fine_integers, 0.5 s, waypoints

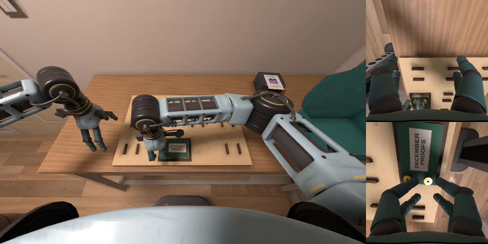R 314 91 71, 0 0 -100, -100 -9 0, 30, tips 19 -23 131, 19 23 132, -19 21 131, -19 -21 131. L 367 294 110, 0 0 -100, 100 -1 0, 112, tips 19 65 131, 19 -65 131, -19 -66 131, -19 65 131. Base. Head 0 56. Camera 124 3 540, 56 0 -83, 0 -100 0
31439,9086,7147,-23204,21171,56,2983,1873,-2304,13112,1857,2299,13151,-1857,2123,13110,-1857,-2110,13112,36744,29406,10987,-22340,-22067,27,11170,1856,6526,13131,1857,-6502,13129,-1857,-6570,13112,-1857,6528,13136,0,0,0,7,9770

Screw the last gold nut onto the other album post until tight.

34907,-1374,11701,-23288,21170,-9,2928,1882,-2259,13128,1857,2237,13175,-1857,2213,13135,-1857,-2284,13099,36756,29332,11010,-22327,-22057,3,11170,1856,6521,13135,1857,-6492,13136,-1857,-6646,13113,-1857,6563,13138,-8,2,-1,2,9769
